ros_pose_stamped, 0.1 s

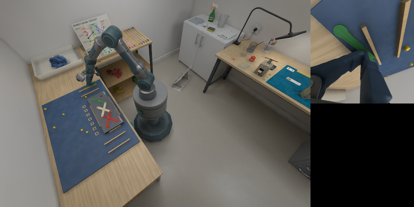R 425 -418 866, 47 -4 -88, 67 67 33, 0. Base. Camera 442 663 1778, -34 -45 -83, -78 63 -2
pose: {position: {x: 0.4246, y: -0.4181, z: 0.8661}, orientation: {x: 0.400, y: 0.884, z: 0.083, w: 0.228}}
gripper: {position: 0.0000}
base: {forward: 0.0000, left: 0.0000, turn_left: 0.000}

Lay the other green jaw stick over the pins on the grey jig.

pose: {position: {x: 0.3986, y: -0.4167, z: 0.8656}, orientation: {x: 0.400, y: 0.884, z: 0.083, w: 0.226}}
base: {forward: 0.0001, left: -0.0001, turn_left: -0.001}
